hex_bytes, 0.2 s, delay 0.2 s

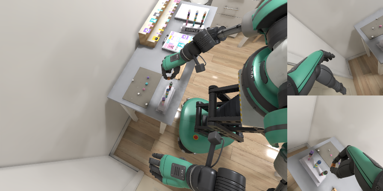R 70 549 327, -2 100 -9, -100 -1 6, 2, tips 15 34 125, 16 58 126, 7 45 66, -10 41 59, -22 41 54. L 43 521 -38, 0 100 0, 98 0 -22, 96, tips 15 12 123, 21 -106 124, 4 -106 125, -13 -107 122, -28 -104 102. Base. Camera 1537, -9 92 39, 100 10 0

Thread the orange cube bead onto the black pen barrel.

7F67F385B800800800FFF800800800800800800800800800800800800800800800800800800800800800000800800800800800800800800800800800800800800800800800800
